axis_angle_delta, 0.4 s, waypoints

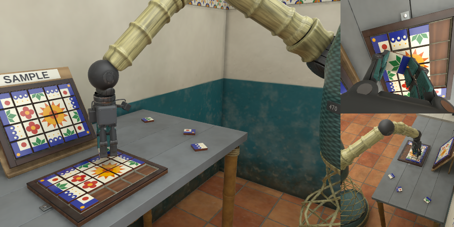R 858 -114 75, 4 -6 -100, -29 95 -7, 49. Base. Camera 722 671 410, -8 -96 -28, -100 9 -1

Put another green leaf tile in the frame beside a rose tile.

position: -0.6 12.0 -0.4; rotation: -0.05 0.02 1.00 20.2; gripper: 4.1
base: 0.0 0.0 0.0
